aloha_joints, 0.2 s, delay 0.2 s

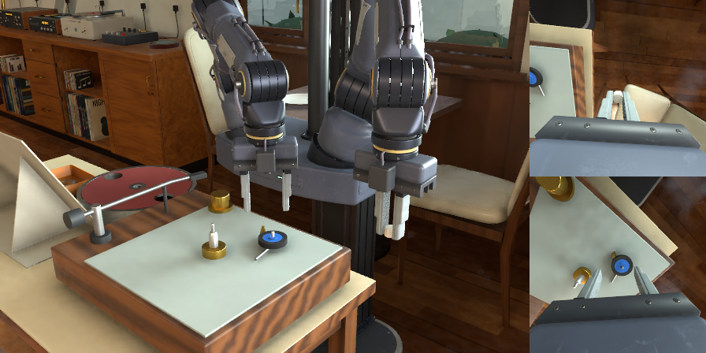R joints -46 72 11 51 -24 75 17, 435 242 167, 0 0 -100, -69 72 0, 59. L joints 14 25 -25 85 -7 61 -33, 426 491 196, 0 0 -100, -1 100 0, 17. Torso joints 524. Base. Camera 1108 873 593, -68 -64 -37, -68 74 -3
[0.241, 0.428, -0.442, 1.481, -0.119, 1.064, -0.572, 0.15, -0.795, 1.253, 0.197, 0.896, -0.423, 1.307, 0.292, 0.53, 0.524, 0.000, 0.000, 0.000]

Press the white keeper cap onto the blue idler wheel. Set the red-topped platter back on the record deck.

[0.077, 0.377, -0.435, 1.631, -0.184, 1.012, -0.377, 0.00, -0.714, 0.996, 0.169, 1.246, -0.406, 1.201, 0.369, 0.34, 0.524, 0.000, 0.000, 0.000]
